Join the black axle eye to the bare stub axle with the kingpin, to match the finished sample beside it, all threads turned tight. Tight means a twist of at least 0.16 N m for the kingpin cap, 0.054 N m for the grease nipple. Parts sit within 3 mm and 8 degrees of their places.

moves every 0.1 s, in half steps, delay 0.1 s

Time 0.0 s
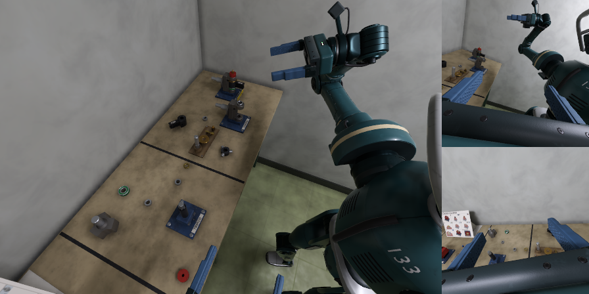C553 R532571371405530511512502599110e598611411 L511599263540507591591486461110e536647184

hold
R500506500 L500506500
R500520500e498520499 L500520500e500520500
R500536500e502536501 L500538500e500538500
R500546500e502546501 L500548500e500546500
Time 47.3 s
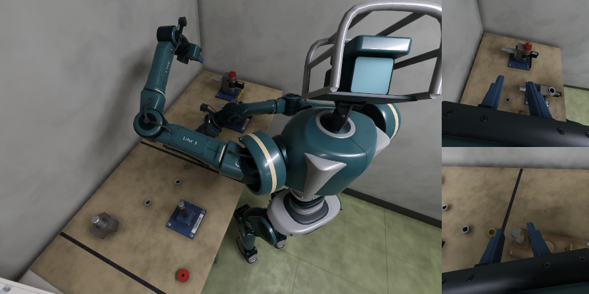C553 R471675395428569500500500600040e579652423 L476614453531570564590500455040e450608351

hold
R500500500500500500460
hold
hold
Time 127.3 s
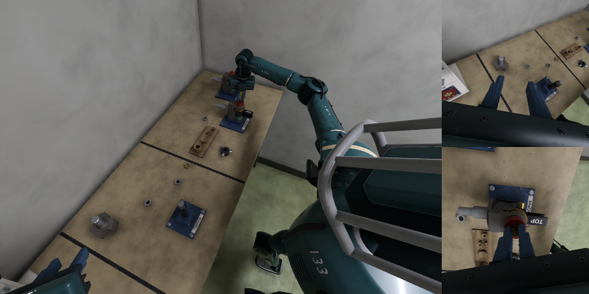C553 R523665445501600499599499483011e587620405 L425614267472570565592500539040e485608180

R499500502500608500500
R499500502502606501500
R499500502502592501500e501494498
R499500502500572500500
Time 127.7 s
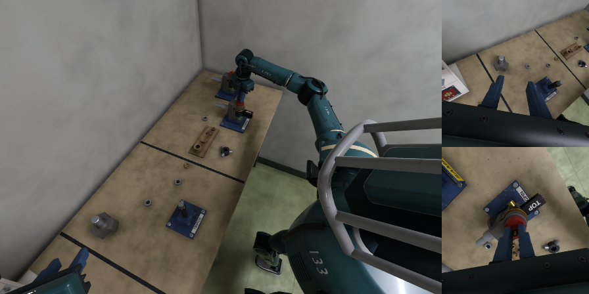C553 R523665445500600500559499419011e587620405 L425614267472570565592500539040e485607180

R499500502500556500500
R499500502501548498500
R500500500501538498500
R500500500500530500500
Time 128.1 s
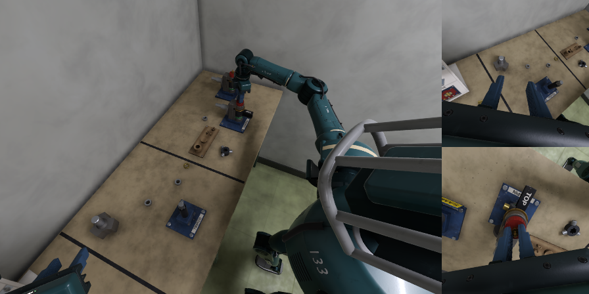C553 R523665445501600499523499403011e587620405 L425614267472570565592500539040e485607180

R500500500500518500500
hold
hold
R500500500500504500500
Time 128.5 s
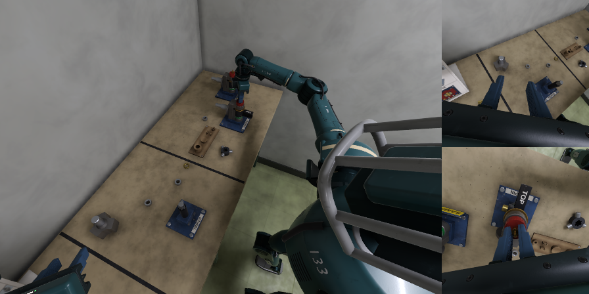C553 R523665445501600500513499401011e587620405 L425614267472570565592500539040e485607180

R500500500500506500500
hold
R500500500500504500500
hold
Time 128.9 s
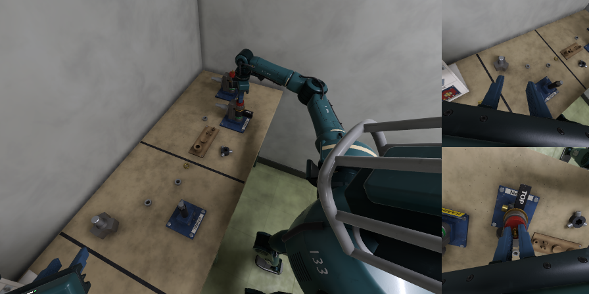C553 R523665445501600500510499401011e587620405 L425614267472570565592500539040e485607180

hold
R500500500500502500512
hold
hold
